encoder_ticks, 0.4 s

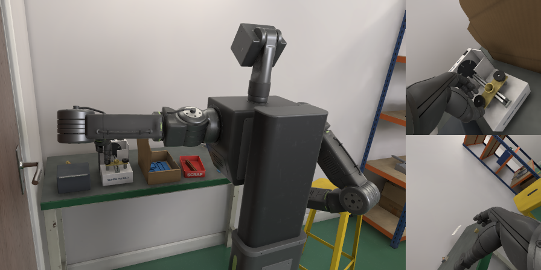R joints -56 15 -7 128 63 43 35, 288 -261 90, 96 28 6, 28 -96 4, 81, tips 13 -10 103, 18 89 104, 3 90 105, -11 90 102, -24 88 86. L joints 108 84 -127 107 78 -36 13, 482 400 108, -1 0 -100, -97 25 1, 27, tips 14 -19 104, 20 -60 106, 5 -59 105, -8 -34 51, -18 -34 46. Torso joints 718. Base. Camera -691 529 653, 85 -40 -34, -40 -91 8
1407,2224,1969,3503,2769,2539,2444,81,13,-10,103,18,89,104,3,90,105,-11,90,102,-24,88,86,3280,3007,607,3260,2941,1641,2196,27,14,-19,104,20,-60,106,5,-59,105,-8,-34,51,-18,-34,46,718,0,0,2048

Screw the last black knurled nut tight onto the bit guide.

1406,2224,1969,3503,2769,2539,2445,81,13,-10,103,18,89,104,3,90,105,-11,90,102,-24,88,86,3256,3001,606,3294,2751,1625,2471,27,12,-19,104,20,-59,105,5,-59,105,-8,-34,55,-18,-33,48,719,0,0,2048
